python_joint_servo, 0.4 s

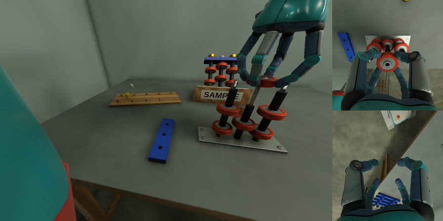R joints 130 80 -119 126 117 -71 37, 355 -285 218, 0 0 -100, 94 33 0, 57, tips 0 -35 123, 35 0 123, 0 35 123, -35 0 123. L joints 92 39 -73 99 -83 90 67, 432 80 163, -1 0 -100, 98 -21 -1, 41, tips 0 27 123, 27 0 123, 0 -27 123, -27 0 122. Torso joints 448. Base. Head 44 30. Camera 142 63 216, 62 60 -50, 69 -72 0
right.servo_j([2.270, 1.401, -2.079, 2.197, 2.036, -1.243, 0.643])
right.gripper.move(0.057)
right.move_thumb(0.000, -0.035, 0.123)
right.move_index(0.035, 0.000, 0.123)
right.move_middle(0.000, 0.035, 0.123)
right.move_ring(-0.035, 0.000, 0.123)
left.servo_j([1.606, 0.678, -1.275, 1.721, -1.445, 1.576, 1.161])
left.gripper.move(0.041)
left.move_thumb(0.000, 0.027, 0.123)
left.move_index(0.027, 0.000, 0.123)
left.move_middle(0.000, -0.027, 0.123)
left.move_ring(-0.027, 0.000, 0.122)
torso.move(0.448)
base.move(0.000, 0.000, 0.000)
head.move(0.767, 0.521)

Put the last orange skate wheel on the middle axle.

right.servo_j([2.270, 1.400, -2.079, 2.196, 2.036, -1.243, 0.643])
left.servo_j([1.593, 0.675, -1.284, 1.721, -1.460, 1.564, 1.160])
left.gripper.move(0.026)
left.move_thumb(0.000, 0.013, 0.117)
left.move_index(0.007, 0.000, 0.114)
left.move_middle(0.000, -0.008, 0.114)
left.move_ring(-0.008, 0.000, 0.115)
